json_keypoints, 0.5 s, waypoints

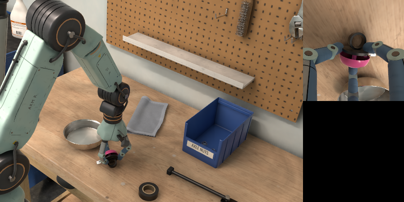R 264 240 910, -1 -1 -100, -99 11 1, 39, tips 0 -28 146, 24 14 147, -24 12 146. Camera 199 -786 1786, 15 83 -53, 99 -13 8
{"arm": {"points": [265.2, 240.8, 1029.9, 293.6, 236.7, 909.7, 234.8, 243.3, 910.1], "thumb": [0.0, -28.2, 146.2], "index": [23.9, 14.2, 146.6], "middle": [-23.9, 12.3, 145.9]}}

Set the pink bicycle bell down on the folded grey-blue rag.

{"arm": {"points": [266.7, 243.4, 1047.5, 288.9, 240.6, 927.5, 244.4, 245.3, 927.5], "thumb": [0.0, -15.8, 141.8], "index": [8.0, 3.3, 138.6], "middle": [-8.9, 6.3, 139.9]}}
